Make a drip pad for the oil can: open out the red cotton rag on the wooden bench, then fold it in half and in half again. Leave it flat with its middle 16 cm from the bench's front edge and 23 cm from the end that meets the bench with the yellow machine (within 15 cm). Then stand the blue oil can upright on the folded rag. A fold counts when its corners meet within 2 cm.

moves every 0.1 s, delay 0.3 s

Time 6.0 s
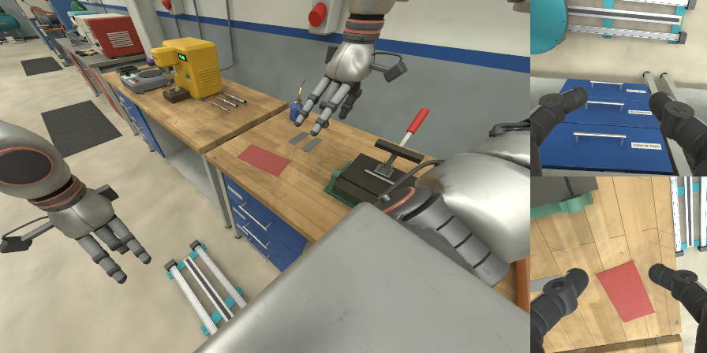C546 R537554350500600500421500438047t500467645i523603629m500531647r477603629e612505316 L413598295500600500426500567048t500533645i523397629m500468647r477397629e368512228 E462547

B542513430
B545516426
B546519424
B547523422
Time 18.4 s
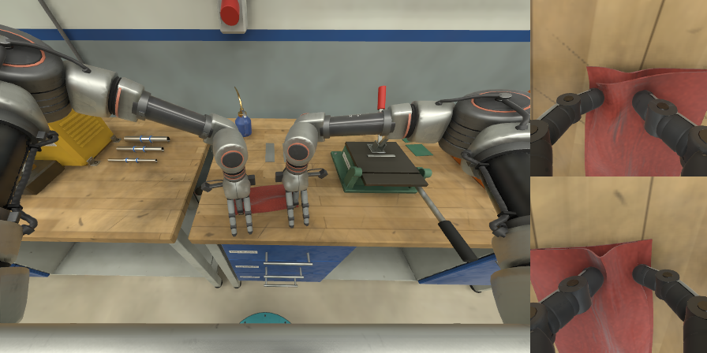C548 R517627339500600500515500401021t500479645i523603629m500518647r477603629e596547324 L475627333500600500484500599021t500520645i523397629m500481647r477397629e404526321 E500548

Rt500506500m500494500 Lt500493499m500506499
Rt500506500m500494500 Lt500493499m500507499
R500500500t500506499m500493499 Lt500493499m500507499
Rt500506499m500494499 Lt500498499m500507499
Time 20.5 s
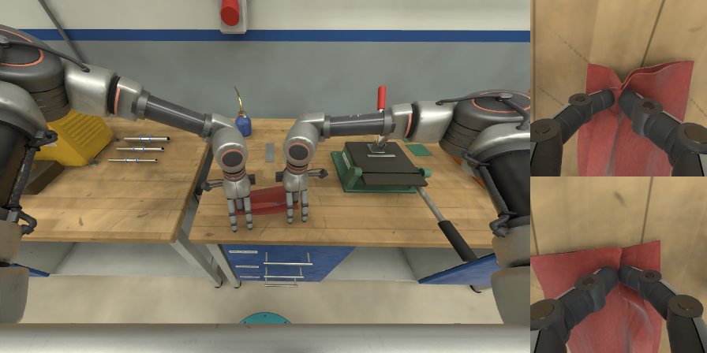C548 R517627339500600500515500401000t500490646i523582643m500507648r477582643e596547324 L475626333500600500484500599002t500509644i523416643m500490647r477416643e404526322 E500548

R499495505 L499497505
R498490509 L498493509i500501500r500501500
R498487511 L498488512t500486493i500503501r500503501
R499489509 L498489510e499493497
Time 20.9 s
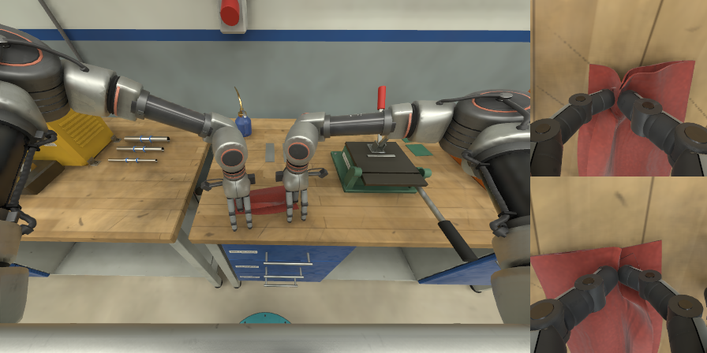C548 R517626340500600500515500401000t500490646i523578645m500506648r477578645e596547324 L475626333500600500485500599000t500508644i523418644m500490647r477418644e404526321 E500548

R500494504 L499494504i500503501r500503501
hold
R500500500
hold
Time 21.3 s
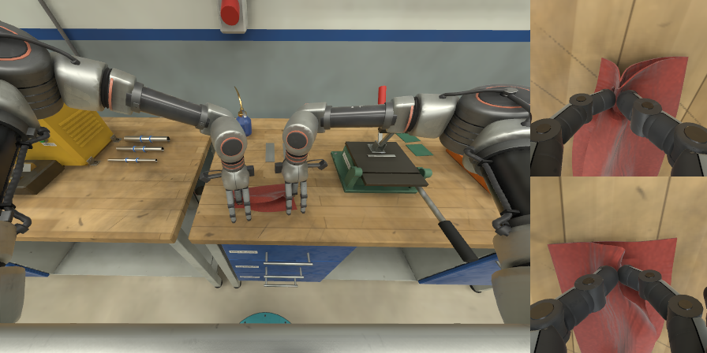C548 R517621343500600500515500401000t500490646i523578645m500506648r477578645e595545324 L474622337500600500484500599000t500508644i523421644m500490647r477421644e403524320 E500548

L500504497
L501510492
L502513490
L502511491
L501508494
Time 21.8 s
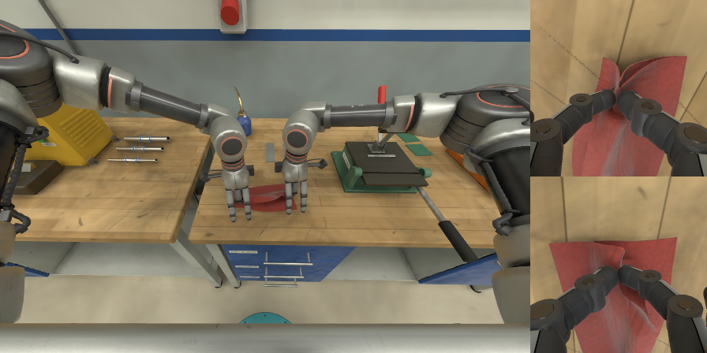C548 R517621343500600500515500401000t500490646i523578645m500507648r477578645e595545324 L474622336500600500484500599000t500508644i523422645m500490647r477422645e403524320 E500548

hold
L499503499
hold
hold
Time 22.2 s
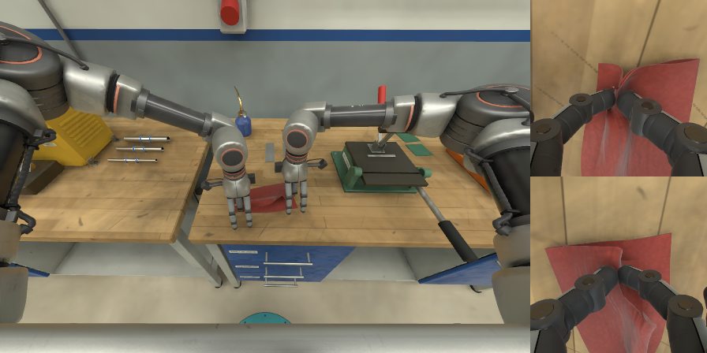C548 R516621343500600500515500401000t500490646i523578645m500506648r477578645e595545324 L475626333500600500484500599000t500508644i523422645m500490647r477422645e405525321 E500548

hold
hold
hold
Lt500490495i500498499m500521490r500497499
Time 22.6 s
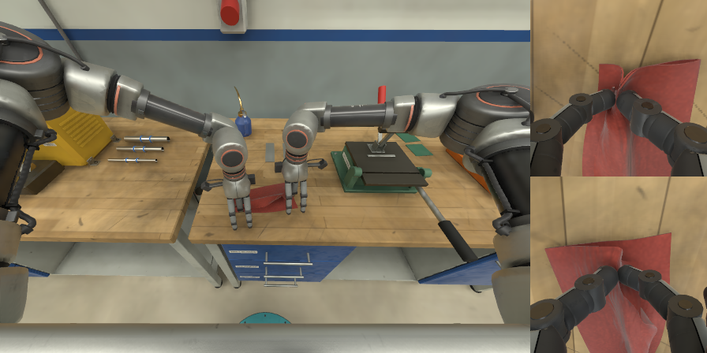C548 R516621343500600500515500401000t500490646i523578645m500506648r477578645e595545324 L475626333500600500484500599000t500508644i523422645m500490647r477422645e405525321 E500548

Lt500504499i500489494m500504496r500489494
Lt500520501i500480488m500485500r500483490
Lt500525501m500478500r500478486
L500502500t500526501i500487491m500476501
Lt500515500i500492494m500486500
Lt500510500i500494496m500495500
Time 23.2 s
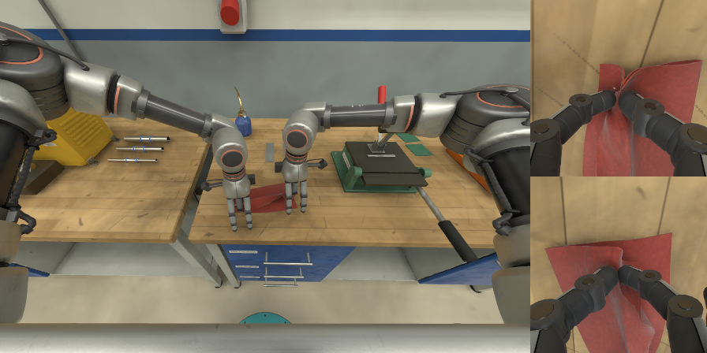C548 R516621343500600500515500401000t500490646i523578645m500507648r477578645e595545324 L475627333500600500484500599004t500511643i523414640m500489645r477414641e405525321 E500548

Li500496497
Lt500501500r500499499
Lt500498500
Li500498498
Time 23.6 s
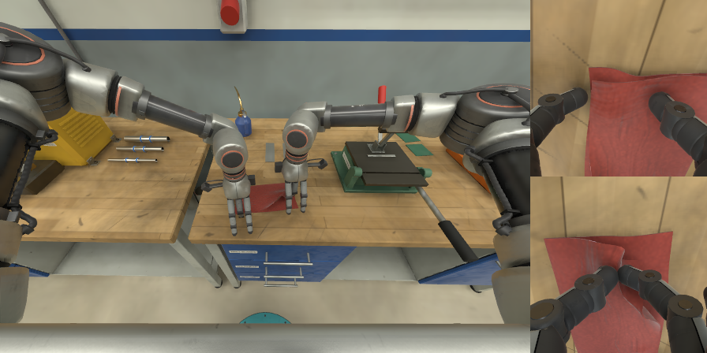C548 R517621343500600500515500401000t500490646i523578645m500507648r477578645e595545324 L475627332500600500484500599049t500534645i523399630m500468646r477398630e405525321 E500548

Li500498498
L500501500
hold
hold
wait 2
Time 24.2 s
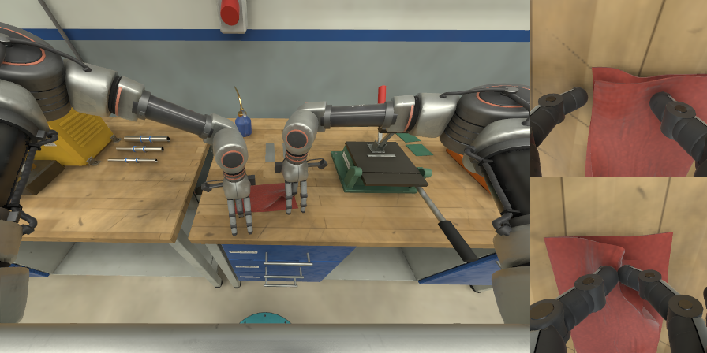C548 R517621343500600500515500401000t500490646i523578645m500507648r477578645e595545324 L475627332500600500484500599049t500534645i523399631m500468646r477397629e405526321 E500548

Lt500499500i500497497
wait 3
Lt500499500
hold
hold
L498500501502500500500t500495500i500498498m500505500
L496499501503501501500
L497499501502500501500
L499499501501500500500t500495500m500504500
Lt500495500m500504500
L500500500t500495500m500504500
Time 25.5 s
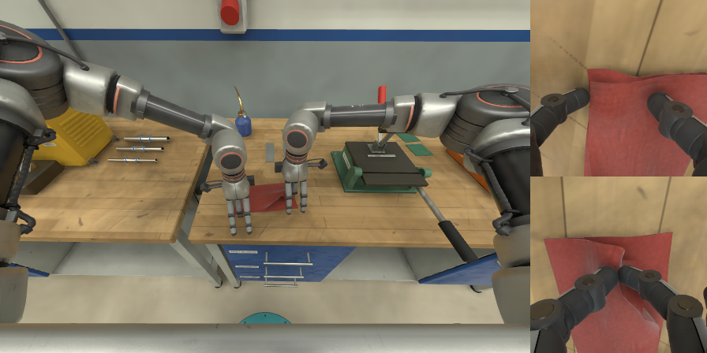C548 R517621343500600500515500401000t500490646i523578645m500507648r477578645e595545324 L474627333500600502485497599043t500531645i523400631m500471646r477397629e405524321 E500548

Lt500495500m500504500
Lt500495500m500504500
Lt500495500m500504500
L500499500t500495500m500504500
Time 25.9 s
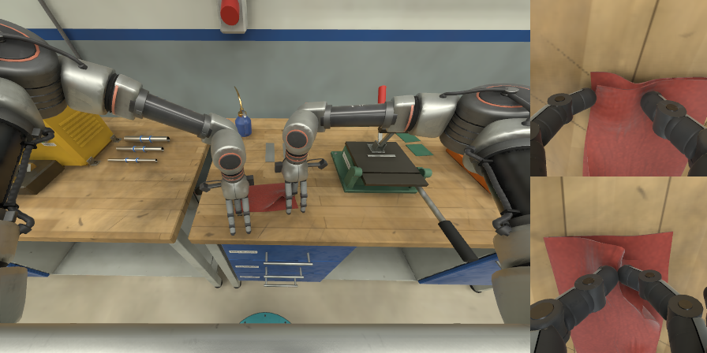C548 R517621343500600500515500401000t500490646i523578645m500507648r477578645e595545324 L474627333500600503485497599033t500526645i523400632m500475646r477397629e405524321 E500548

Lt500495500m500504500
Lt500495500m500504500
Lt500495500m500504500
L500500500t500495500m500504500
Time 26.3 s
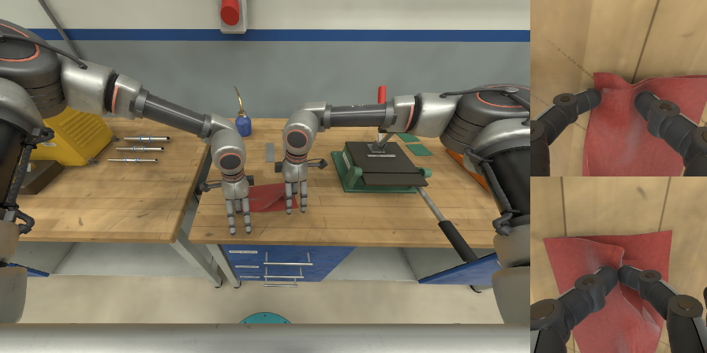C548 R517621343500600500515500401000t500490646i523578645m500507648r477578645e595545324 L474627333500600503485497599024t500521645i523400632m500479646r477397629e405524321 E500548

Lt500495500m500504500
Lt500495500m500504500
Lt500495500m500504500
Lt500495500m500505500
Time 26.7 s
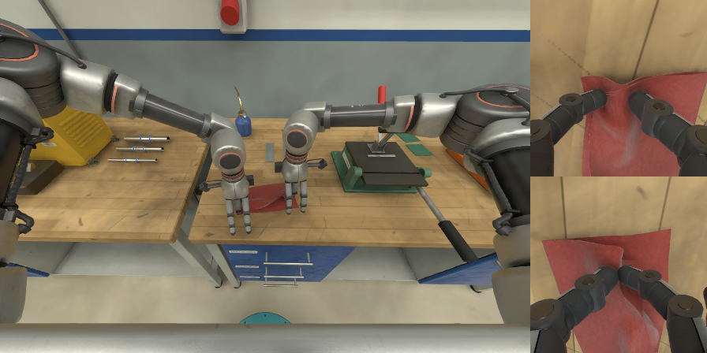C548 R517621343500600500515500401000t500490646i523578645m500507648r477578645e595545324 L474627333500600503485497599015t500516645i523400632m500484646r477397629e405524321 E500548

Lt500495500m500505500
Lt500495500m500506500
Lt500494500m500506500
Lt500494499m500507499
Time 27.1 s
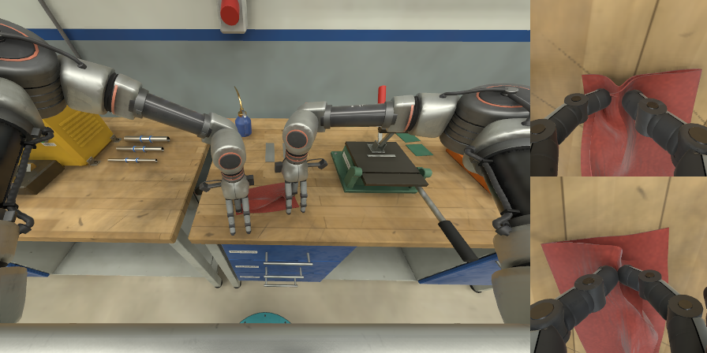C548 R517621343500600500515500401000t500490646i523578645m500507648r477578645e595545324 L474626333500600503485497599007t500512645i523400632m500487647r477397629e405524321 E500548

Lt500494497i500498498m500509496r500501501
Lt500488494i500501500m500520491r500505504
Lt500483491i500504503m500528486r500506505
L499498503499500500500t500482491i500506504m500529485r500506505
L499493505i500505504m500528485r500506505
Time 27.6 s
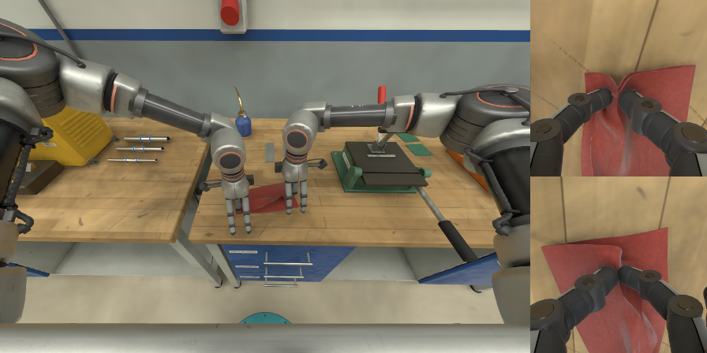C548 R517621343500600500515500401000t500490646i523578645m500507648r477578645e595545324 L474626333500600503485497599004t500509646i523400632m500488648r477397629e404524321 E500548

L499490507498500500500i500503502r500506505
L499488507497500500500r500507505
L500492505i500501500r500507505
Li500502501
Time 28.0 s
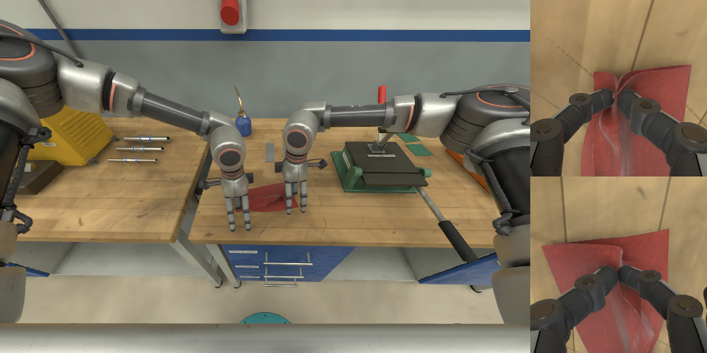C548 R517621343500600500515500401000t500490646i523578645m500507648r477578645e595545324 L474625334500600502485498599001t500508645i523409639m500489648r477404634e404524320 E500548

Li500504503r500505503
Li500506503r500502501
Li500504502r500502501
L500501499i500501500r500502501
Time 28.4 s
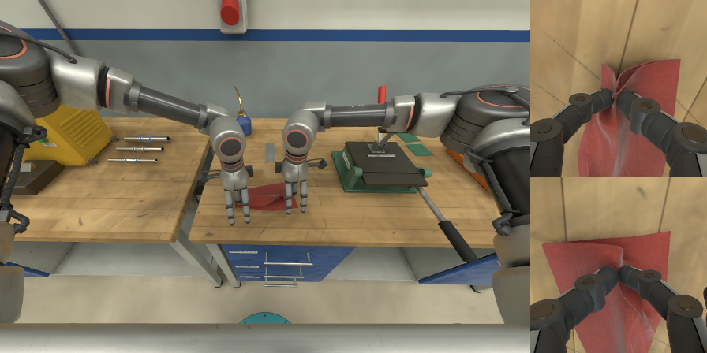C548 R517621343500600500515500401000t500490646i523578645m500507648r477578645e595545324 L474621336500600500485500599001t500508645i523411640m500489648r477411640e403524320 E500548

L501504494i500502501r500503501
L502508490i500504502
L501511492r500503501
L501512497r500504502
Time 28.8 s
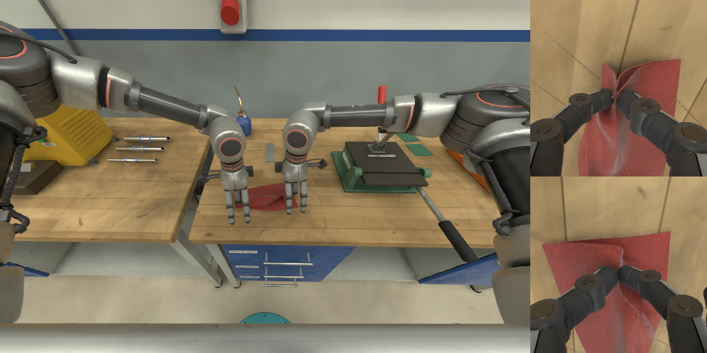C548 R517621343500600500515500401000t500490646i523578645m500507648r477578645e595545324 L474622336500600500485500599001t500508645i523416643m500489648r477414642e403524320 E500548

L500508500i500502501r500505502
hold
hold
Lt500484492m500527486
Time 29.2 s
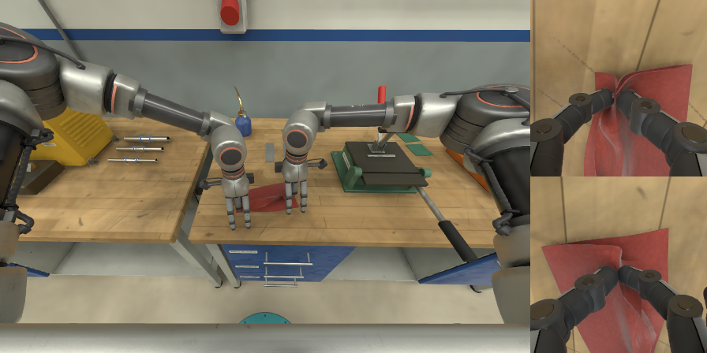C548 R517621343500600500515500401000t500490646i523578645m500507648r477578645e595545324 L474626333500600500485500599001t500507645i523419644m500489648r477418643e404525321 E500548

L499503501t500493496i500495497m500517491r500494497
Lt500512499i500484490m500496497r500483491
L499503501t500522500i500483489m500481499r500480488
Lt500526500i500484490m500478499r500482488
L500501502t500522500i500489492m500480501r500489491
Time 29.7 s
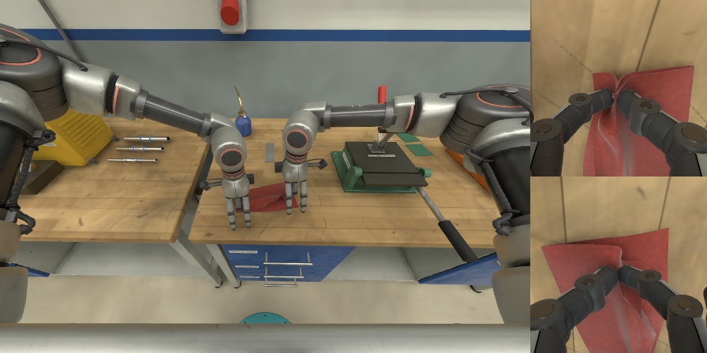C548 R516621343500600500515500401000t500490646i523578645m500507648r477578645e595545324 L474626333500600500485500599001t500508645i523420644m500489648r477422644e404526321 E500548

Lt500516500i500493494m500491500
L500501501t500511499m500498500r500498498
Lt500507500r500496496
L500500501r500496496
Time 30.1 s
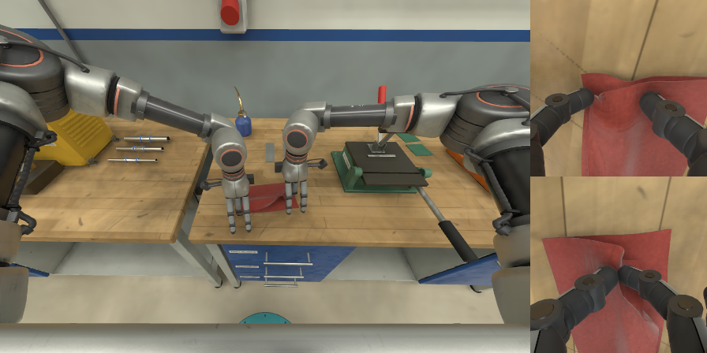C548 R517621343500600500515500401000t500490646i523578645m500507648r477578645e595545324 L474627334500600500485500599041t500529645i523401632m500470646r477400631e404526321 E500548

L500500502t500501500i500498498
Lr500496496
Lt500498500i500498498r500496496
L499500501t500497500
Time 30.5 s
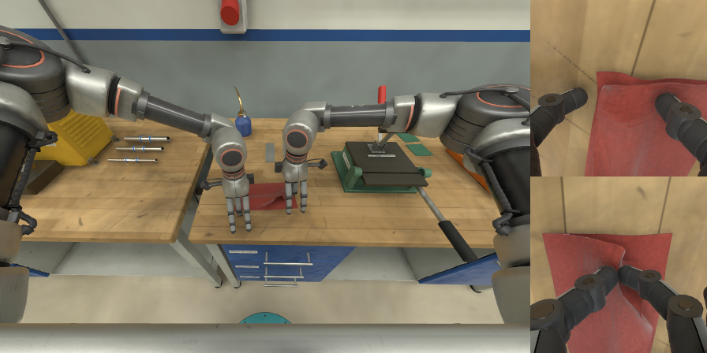C548 R517621343500600500515500401000t500490646i523578645m500507648r477578645e595545324 L474627334500600500485500599053t500539644i523402633m500468646r477400632e404526321 E500548

Lt500496501i500498498
Lt500496501
Lt500496501
hold
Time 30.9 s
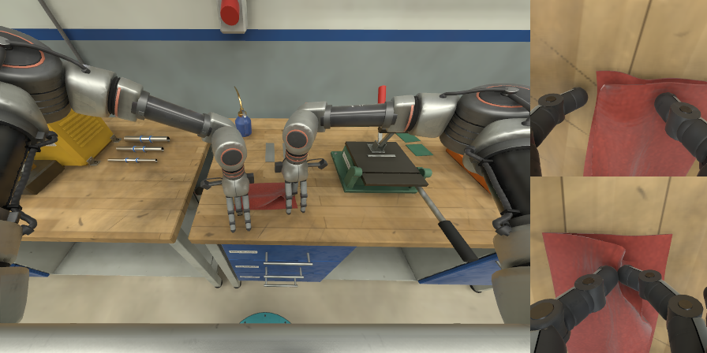C548 R517621343500600500515500401000t500490646i523578645m500507648r477578645e595545324 L474627335500600500485500599052t500538644i523404634m500468646r477401632e404526321 E500548

L500501500t500497500i500495496
hold
Lt500496500i500493494m500502500r500497497
L500500501t500494500m500505500
L500500503
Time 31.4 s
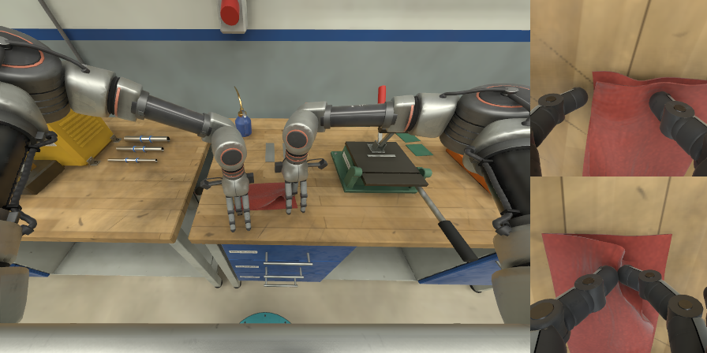C548 R517621343500600500515500401000t500490646i523578645m500507648r477578645e595545324 L474627335500600500485500599048t500534645i523404635m500468646r477401632e404526321 E500548

L500500504t500494500m500505500
L500500504t500494500m500504500
L499500503t500494500m500504500
L499500503t500494500m500504500
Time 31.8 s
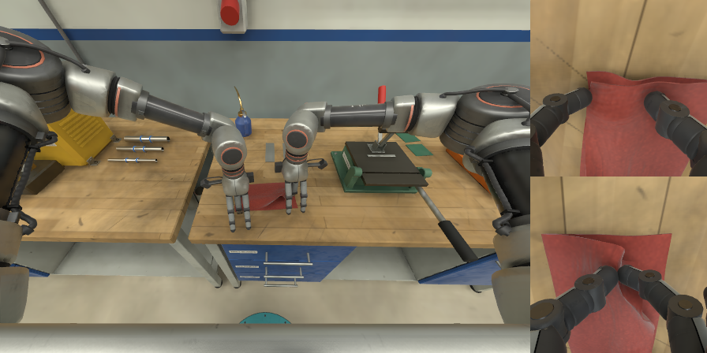C548 R517621343500600500515500401000t500490646i523578645m500507648r477578645e595545324 L474627335500600500485500599040t500529645i523399631m500472646r477401633e404527321 E500548

L500500503t500494500m500504500
L500499504t500494500m500504500
L500499504t500494500m500504500
L499500503t500495500m500504500
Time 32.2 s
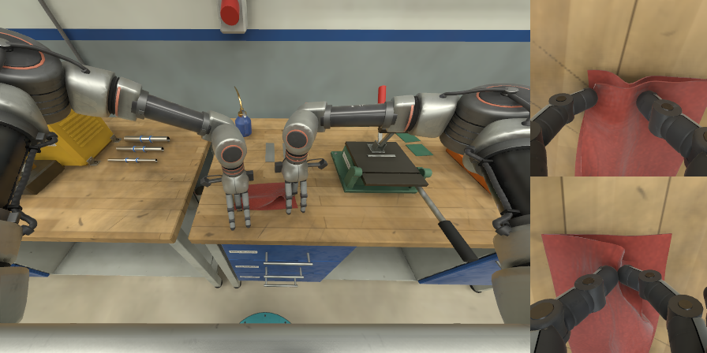C548 R517621343500600500515500401000t500490646i523578645m500507648r477578645e595545324 L473627337500600500485500599029t500523645i523399631m500476646r477401633e403527321 E500548

L499500503t500495500m500504500
L499499503t500495500m500504500
L500499503t500495500m500504500
L500499504t500495500m500504500
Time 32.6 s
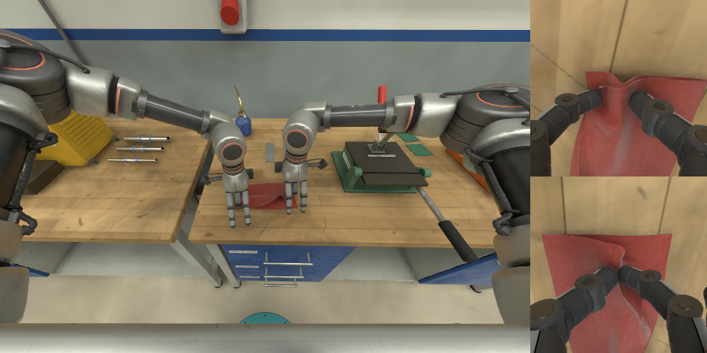C548 R517621343500600500515500401000t500490646i523578645m500507648r477578645e595545324 L473627338500600500485500599019t500517645i523399631m500480646r477401633e403527321 E500548

L500500504t500494500m500504500
L499500503t500494500m500505500
L499500502t500494500m500505500
L500499502t500494500m500505500
